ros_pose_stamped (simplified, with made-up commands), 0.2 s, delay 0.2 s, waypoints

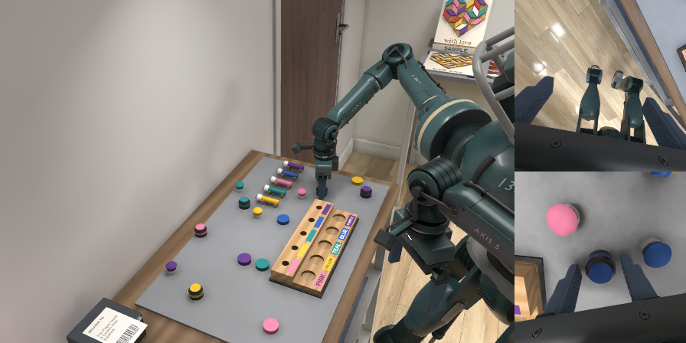R 276 -466 31, 0 0 -100, -38 -93 0, 49. L 376 153 287, 0 0 -100, 0 -100 0, 110. Base. Camera 780 639 913, -22 -80 -56, -96 28 -3
right_pose: {position: {x: 0.2757, y: -0.4657, z: 0.0312}, orientation: {x: 0.981, y: -0.193, z: -0.002, w: 0.002}}
right_gripper: {position: 0.0493}
left_pose: {position: {x: 0.3764, y: 0.1531, z: 0.2866}, orientation: {x: 1.000, y: 0.000, z: 0.000, w: 0.000}}
left_gripper: {position: 0.1100}
base: {forward: 0.0000, left: 0.0000, turn_left: 0.000}

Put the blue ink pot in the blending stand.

right_pose: {position: {x: 0.2753, y: -0.4660, z: 0.0307}, orientation: {x: 0.980, y: -0.197, z: -0.002, w: -0.004}}
right_gripper: {position: 0.0093}
left_pose: {position: {x: 0.3755, y: 0.1529, z: 0.2865}, orientation: {x: 1.000, y: 0.000, z: 0.000, w: 0.001}}
base: {forward: 0.0004, left: 0.0002, turn_left: -0.001}
